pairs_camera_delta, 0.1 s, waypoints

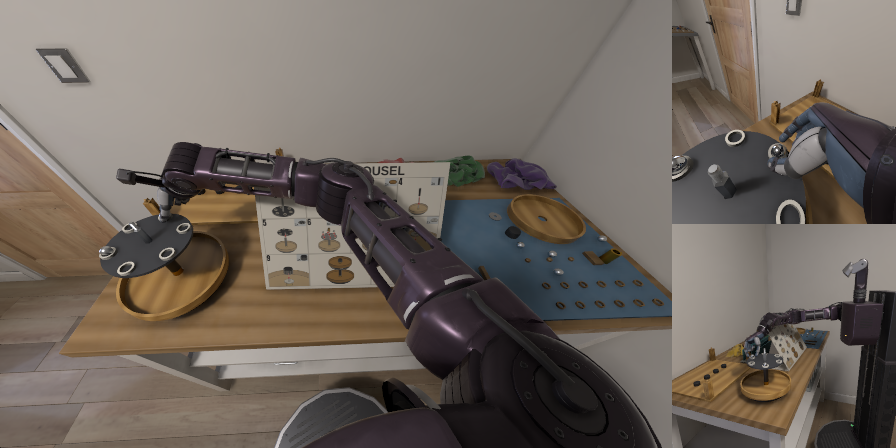R -387 -27 503, -49 76 43, -47 -64 60, 15, tips 12 20 104, 13 58 105, 5 37 61, -9 34 54, -18 32 49. Base. Head -26 47. Camera 525, 0 -68 -73

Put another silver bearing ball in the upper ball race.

position x=+0 y=+0 z=+0 grip=+1 thumb thumb_x=+0 thumb_y=+1 thumb_z=+0 index index_x=+0 index_y=-1 index_z=+0 middle middle_x=+0 middle_y=+0 middle_z=+0 ring ring_x=+0 ring_y=+0 ring_z=+1 little little_x=+0 little_y=+0 little_z=+0 | base forward=+0 left=+0 turn_left=+0.1 | head pan=+0.3 tilt=+0.1
